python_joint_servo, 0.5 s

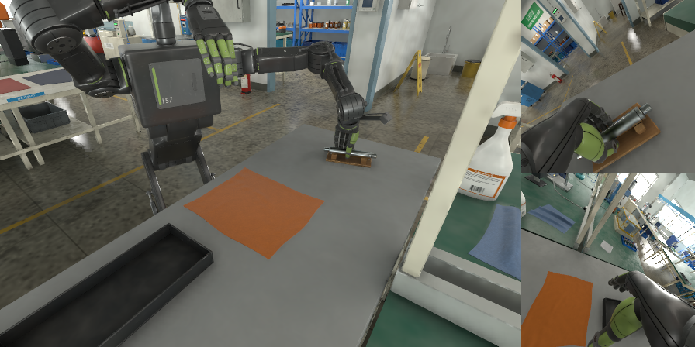R joints 120 14 -76 97 -95 103 -98, 426 23 1144, 0 0 -100, 100 0 0, 96, tips 15 -12 123, 21 106 124, 4 106 125, -13 107 122, -28 104 102. L joints 99 58 -115 85 81 -107 155, 430 469 829, -1 0 -100, 65 -76 -1, 18, tips 16 -28 124, 21 -61 126, 4 -62 125, -13 -63 122, -28 -60 110. Torso joints 334. Base. Camera 1029 -215 1286, -74 41 -53, 49 87 -1
right.servo_j([2.101, 0.237, -1.335, 1.684, -1.660, 1.790, -1.718])
right.gripper.move(0.096)
right.move_thumb(0.015, -0.012, 0.123)
right.move_index(0.021, 0.106, 0.124)
right.move_middle(0.004, 0.106, 0.125)
right.move_ring(-0.013, 0.107, 0.122)
right.move_little(-0.028, 0.104, 0.102)
left.servo_j([1.721, 1.008, -2.013, 1.481, 1.418, -1.863, 2.712])
left.gripper.move(0.018)
left.move_thumb(0.016, -0.028, 0.124)
left.move_index(0.021, -0.061, 0.126)
left.move_middle(0.004, -0.062, 0.125)
left.move_ring(-0.013, -0.063, 0.122)
left.move_little(-0.028, -0.060, 0.110)
torso.move(0.334)
base.move(0.000, 0.000, 0.000)

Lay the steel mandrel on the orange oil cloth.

right.servo_j([2.105, 0.281, -1.367, 1.739, -1.647, 1.752, -1.713])
right.move_thumb(0.015, -0.009, 0.124)
right.move_index(0.021, 0.105, 0.124)
right.move_middle(0.004, 0.105, 0.125)
right.move_ring(-0.013, 0.105, 0.122)
right.move_little(-0.028, 0.103, 0.103)
left.servo_j([1.743, 1.012, -2.007, 1.494, 1.423, -1.888, 2.706])
left.gripper.move(0.003)
left.move_thumb(0.017, -0.049, 0.117)
left.move_index(0.020, -0.048, 0.122)
left.move_middle(0.004, -0.057, 0.123)
left.move_ring(-0.013, -0.061, 0.121)
left.move_little(-0.028, -0.058, 0.109)
torso.move(0.335)
